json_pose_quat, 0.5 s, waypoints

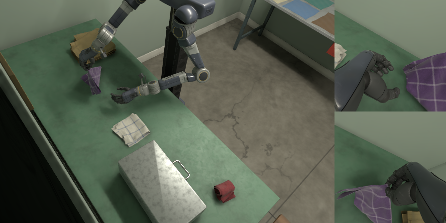R 560 -40 1015, 0 -7 -100, 92 -38 3, 0, tips 16 47 121, 22 60 125, 4 53 123, -13 52 122, -27 54 110. L 485 116 900, 34 -87 -36, -93 -36 0, 43, tips 15 -18 124, 21 -76 125, 3 -76 125, -13 -76 122, -28 -78 109. Base. Camera 946 981 2041, -44 -40 -80, -76 64 10
{"right": {"position": [0.560, -0.040, 1.015], "rotation": [0.030, 0.831, 0.555, -0.018], "gripper": 0.000, "thumb": [0.016, 0.047, 0.121], "index": [0.022, 0.060, 0.125], "middle": [0.004, 0.053, 0.123], "ring": [-0.013, 0.052, 0.122], "little": [-0.027, 0.054, 0.110]}, "left": {"position": [0.485, 0.116, 0.900], "rotation": [0.320, 0.680, -0.466, 0.467], "gripper": 0.043, "thumb": [0.015, -0.018, 0.124], "index": [0.021, -0.076, 0.125], "middle": [0.003, -0.076, 0.125], "ring": [-0.013, -0.076, 0.122], "little": [-0.028, -0.078, 0.109]}, "base": [0.000, 0.000, 0.000]}

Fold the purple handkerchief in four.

{"right": {"position": [0.559, -0.041, 1.015], "rotation": [0.029, 0.827, 0.561, -0.019], "thumb": [0.016, 0.050, 0.119], "index": [0.021, 0.052, 0.123], "ring": [-0.013, 0.053, 0.122]}, "left": {"position": [0.503, 0.092, 0.900], "rotation": [0.278, 0.721, -0.430, 0.467], "gripper": 0.045, "thumb": [0.015, -0.017, 0.124], "middle": [0.004, -0.076, 0.125], "ring": [-0.012, -0.077, 0.122], "little": [-0.028, -0.079, 0.109]}}
